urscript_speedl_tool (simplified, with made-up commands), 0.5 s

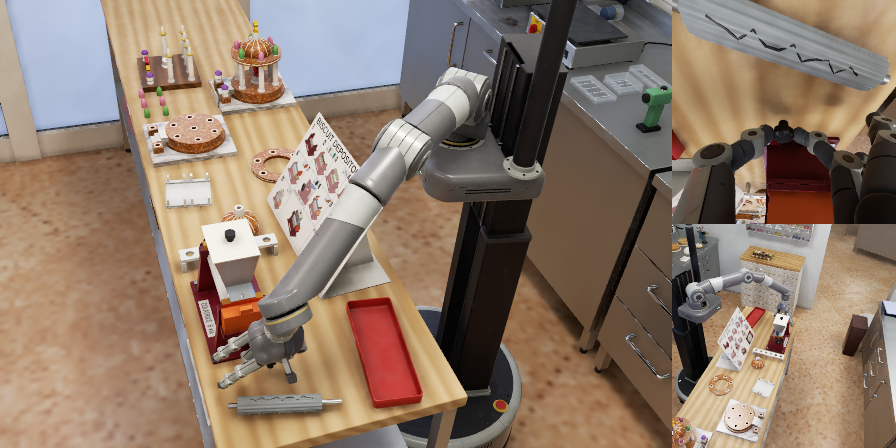R -76 1279 1079, -13 93 35, -94 0 -34, 23, tips 0 -25 175, 30 110 168, 0 21 177, -30 110 168. Base. Camera 1333, 3 64 77, 100 -5 0

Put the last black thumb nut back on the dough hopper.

speedl(in_tool([-0.081, 0.000, -0.202, -0.12, 0.00, -0.29]), a=5)
rq_move(241)
set_thumb([0.000, 0.000, 0.000])
set_index([0.000, -0.022, 0.014])
set_middle([0.000, 0.000, 0.000])
set_ring([0.000, -0.018, 0.011])
set_base([0.000, 0.000, 0.000])
